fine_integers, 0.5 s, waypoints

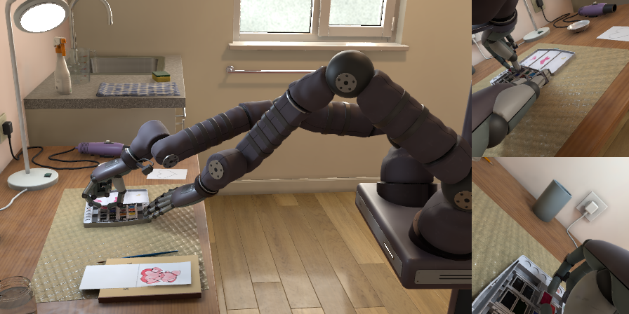R 916 -94 20, 20 -2 -98, 96 22 19, 5, tips 16 26 122, 17 56 123, 7 37 68, -9 35 60, -22 34 54. L 672 -65 0, -5 -27 -96, -95 31 -4, 32, tips 61 -118 83, 27 -159 110, 4 -171 116, -18 -162 110, -41 -137 95. Camera 609 1189 653, -4 -94 -35, -100 3 2
91590,-9425,2045,18578,23187,1601,508,1632,2627,12206,1666,5578,12257,665,3691,6811,-909,3530,5964,-2222,3424,5381,67244,-6457,-37,17078,-23818,2890,3225,6118,-11811,8284,2675,-15939,10962,429,-17132,11551,-1787,-16220,11021,-4139,-13714,9546

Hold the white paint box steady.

91627,-9404,1409,18782,23027,1570,0,1572,2848,12073,1753,5103,12010,667,3700,6812,-907,3533,5957,-2218,3374,5461,67177,-6410,-332,17036,-23743,2732,3128,6173,-11779,8222,2665,-15879,11017,380,-16987,11664,-1874,-16092,11091,-4161,-13855,9419
